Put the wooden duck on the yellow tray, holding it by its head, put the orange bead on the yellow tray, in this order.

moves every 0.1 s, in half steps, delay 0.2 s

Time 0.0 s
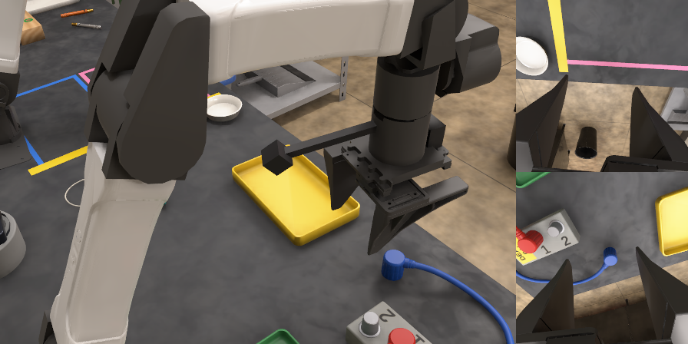C539 R530612363500600501455499589075 L463612495501600500454501589075

hold
R491498508500496500500 L492498506500498500500
R474494520502492501500 L482496516500494500500
R451490538503484500500 L468490530501488498500
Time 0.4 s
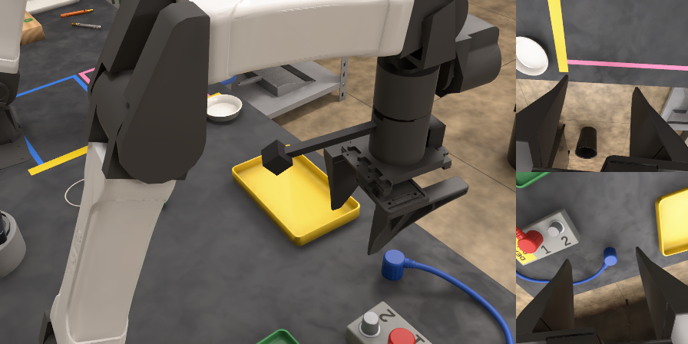C539 R530612363500600501454499589075 L462612495501600500454501589075

R429486558506474499500 L455484543503480497500
R412484573508462499500 L445482551503474497500
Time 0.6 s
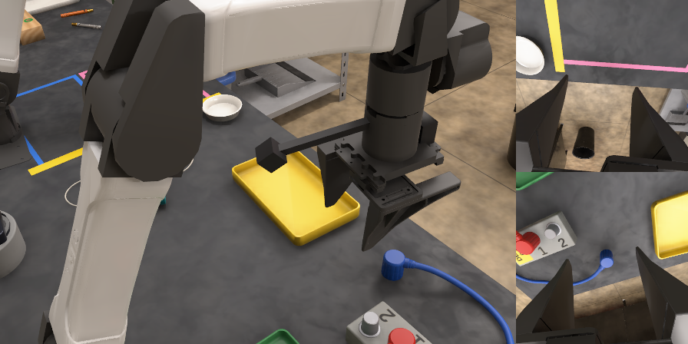C539 R527612365500600501451499587075 L460612497501600500452501588075

R401484580510454500500 L442482556503472497500
R395486585511448499500 L447484549503474497500
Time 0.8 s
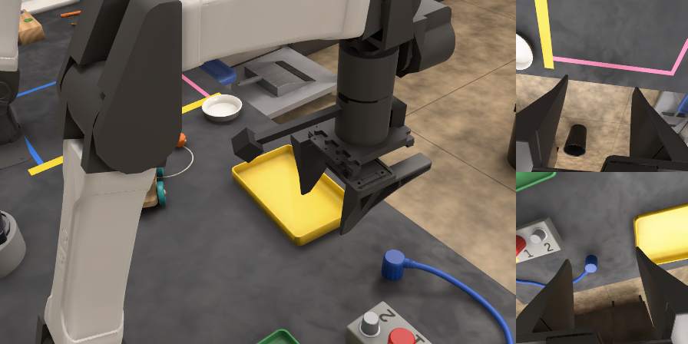C539 R520610371500600503443498582075 L456610502502600501446500584075

R391488586511444499500 L458486538503480500500
R389490588511442496500 L473490524
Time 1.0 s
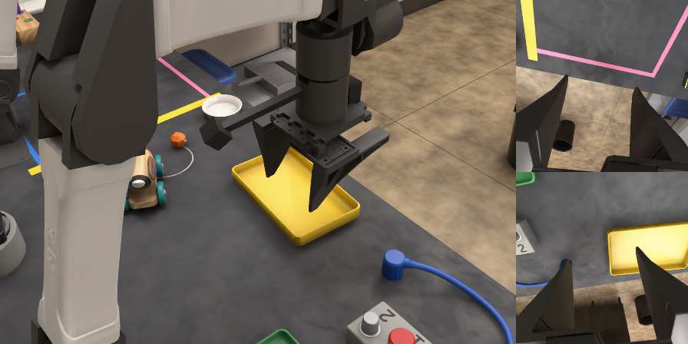C539 R511609379499600506431495572075 L451608507503600502438500579075

R392492588511440496500 L486494511
R392494588512438495500 L493496502500498500500
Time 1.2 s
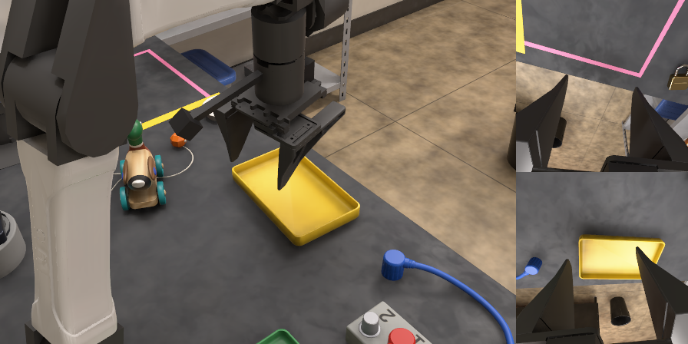C539 R501608387498600509419493558075 L447607510502600502434500575075

R391496586514438493500
R391500586514442493500
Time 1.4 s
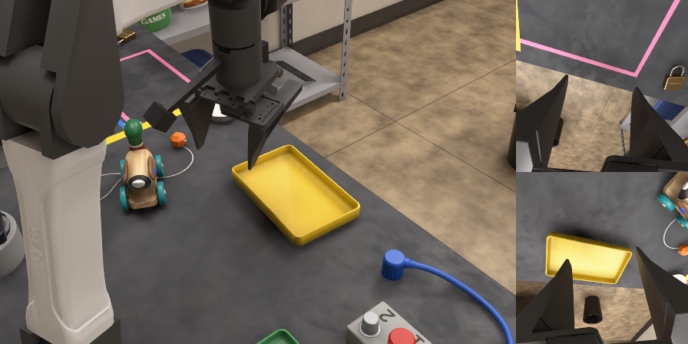C539 R491607396498599513409493541075 L446607511503600502433500574075

R391502586512446492500
R396504583511450493500
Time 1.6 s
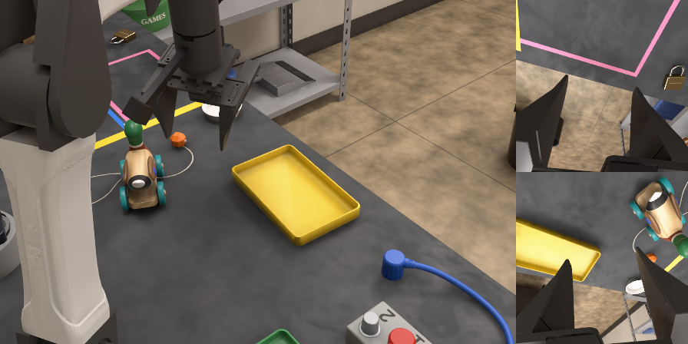C539 R481607404497599517403494522075 L446607511503600502433500574075

R401506580509456492500
R417506567508466494500
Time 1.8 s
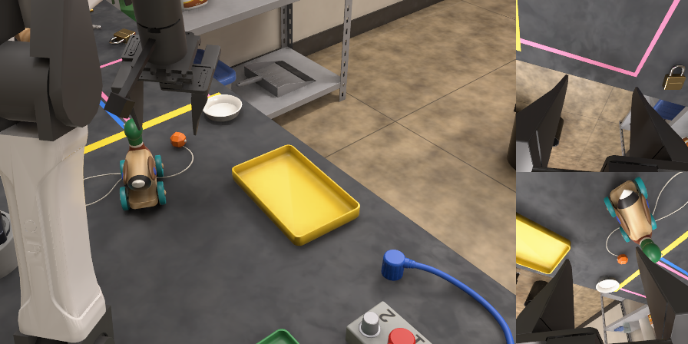C539 R468607414496598521400496501075 L446607511503600502433500574075

R436506553507476495500
R459504534503486497500
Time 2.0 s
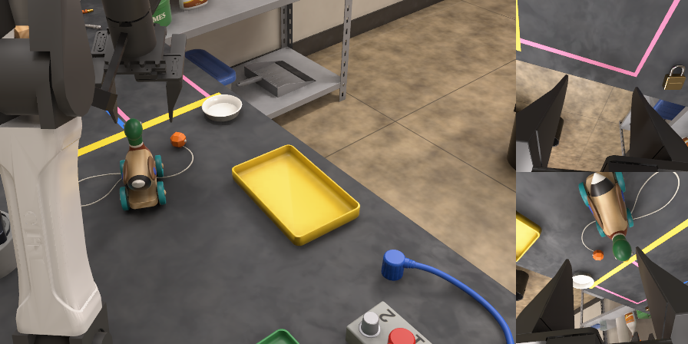C539 R462608419496597522400498491075 L446607511503600502433500574075

R480502518
hold
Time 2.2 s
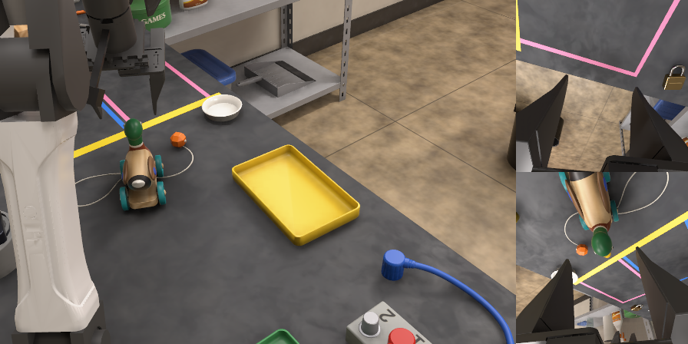C539 R456608424495597524401499484075 L446607511503600502433500574075

hold
R504504501
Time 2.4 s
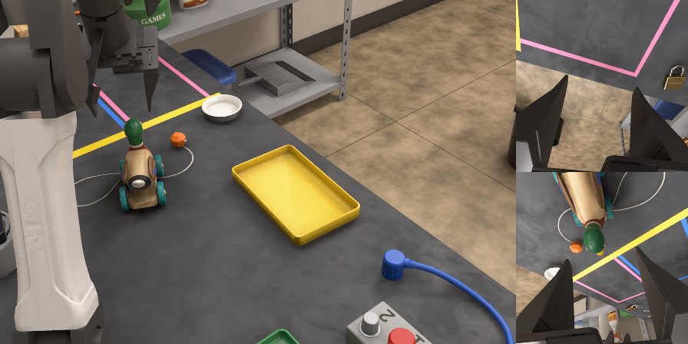C539 R455608425495597524402499483075 L446607511503600502433500574075

R509516502501498498500
R513530506
R514544509501496498500
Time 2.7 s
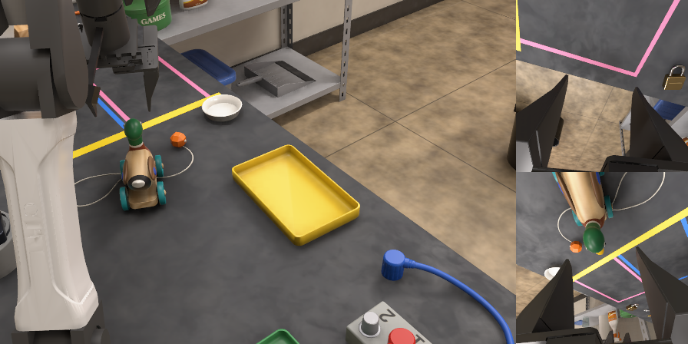C539 R455608425495597524402499483075 L446607511503600502433500574075

R511552509501496498500
R506552508
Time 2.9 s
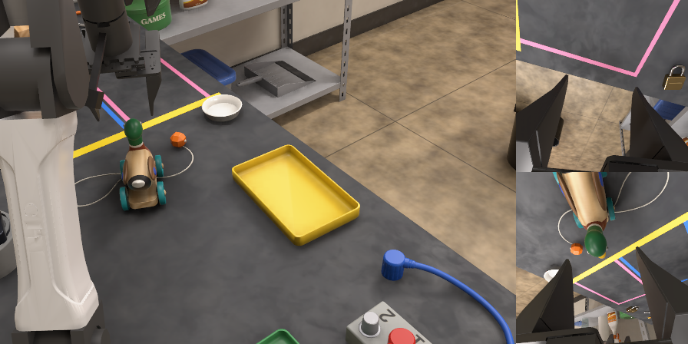C539 R455611425495597524402500482075 L446607511503600502433500574075

R502542507
R501526506500498500500
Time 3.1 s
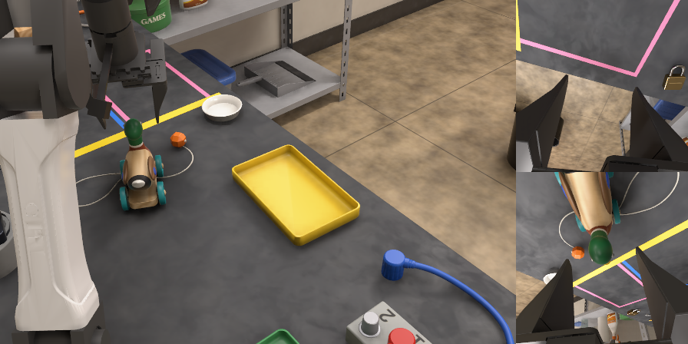C539 R457615426495597524402500481075 L446607511503600502433500574075

R500514503
hold
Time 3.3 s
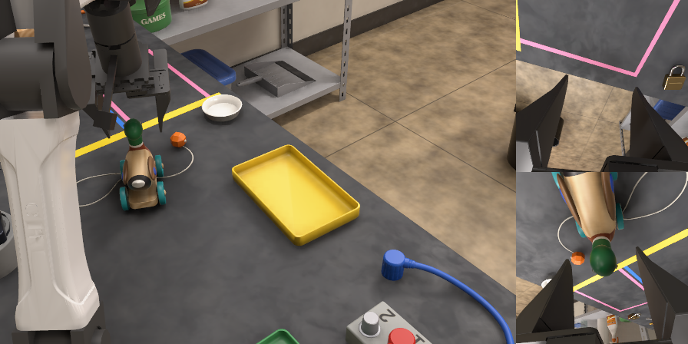C539 R457619427496597524402500481075 L446607511503600502433500574075

hold
R500502500500498500460
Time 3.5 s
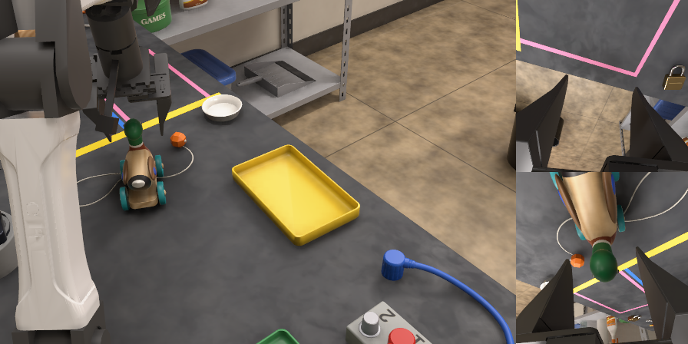C539 R457621427495597524402500480075 L446607511503600502433500574075

R500502500500498500460
R500502503500500500460
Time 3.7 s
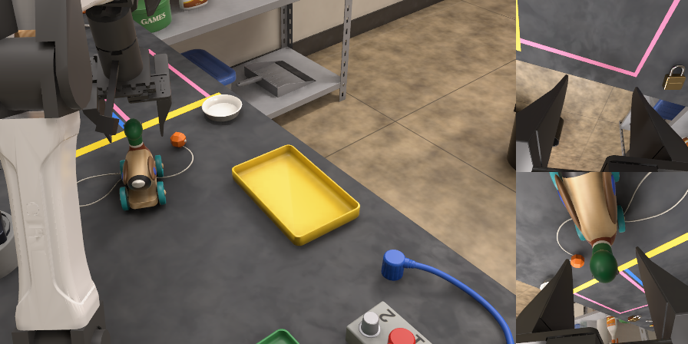C539 R457621427495597524402500480075 L446607511503600502433500574075

R500502503500500500460
hold
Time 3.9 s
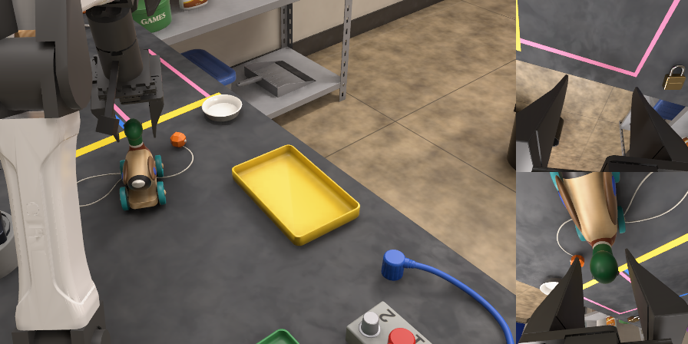C539 R457621427495597524402500480041 L446607511503600502433500574075

hold
R500498500
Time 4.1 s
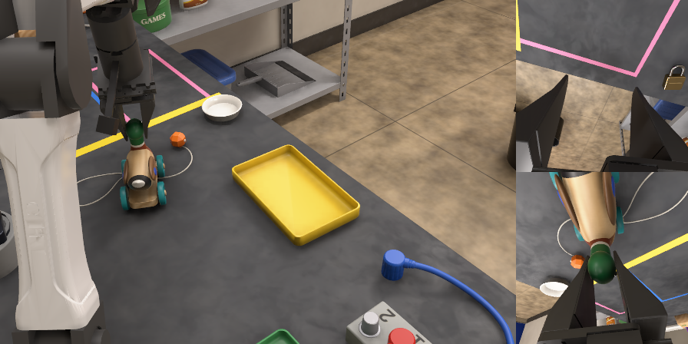C539 R457621427496597524402500480027 L446607511503600502433500574075

R500482500
R507462498500498500500
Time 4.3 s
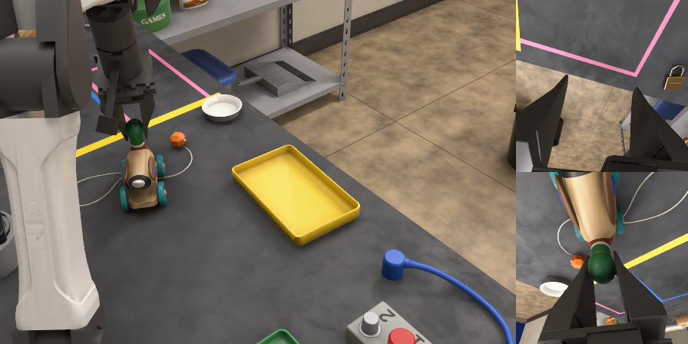C539 R457621427496597524402500480027 L446607511503600502433500574075

R532448493500494500500
R561446483500488500500
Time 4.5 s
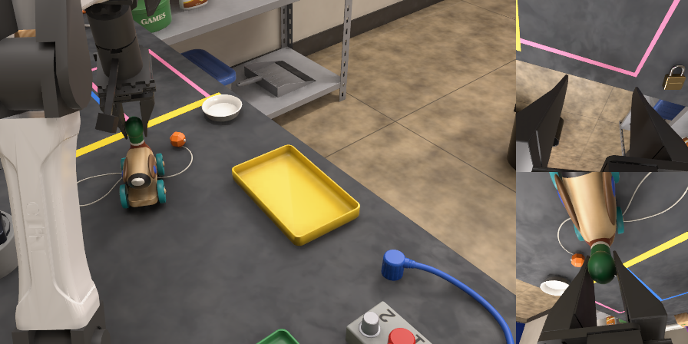C539 R457619427496597524402500480027 L446607511503600502433500574075

R590458475500484500500
R608474469500480500500
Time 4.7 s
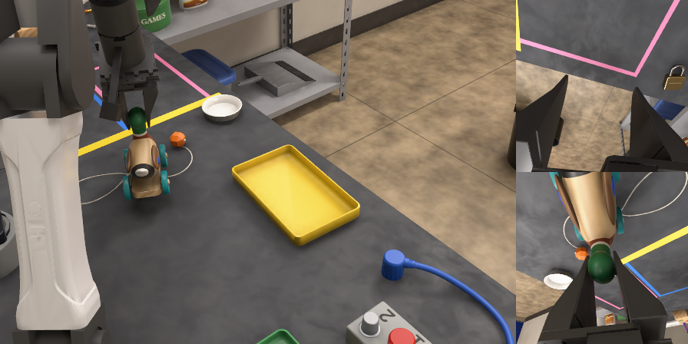C539 R460614426495597524402500478027 L446607511503600502433500574075

R616490468500476500500
R617496467500474500500
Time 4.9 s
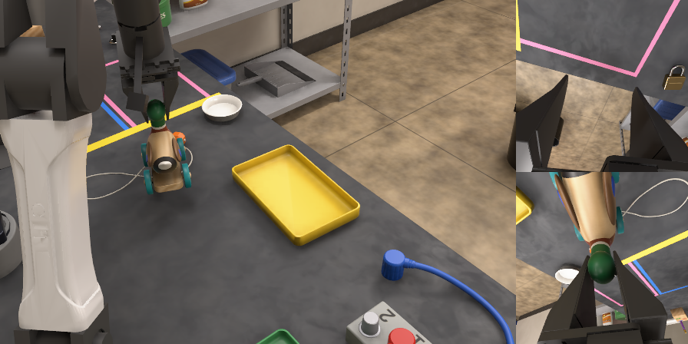C539 R469611424494597523404500473027 L446607511503600502433500574075

R617500467500474500500
R616504466500476500500
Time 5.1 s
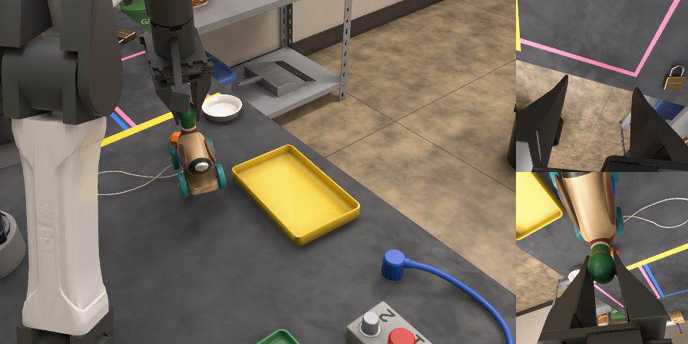C539 R481611421492597523406501465027 L446607511503600502433500574075

R612508467500478500500
R608508469500480500500
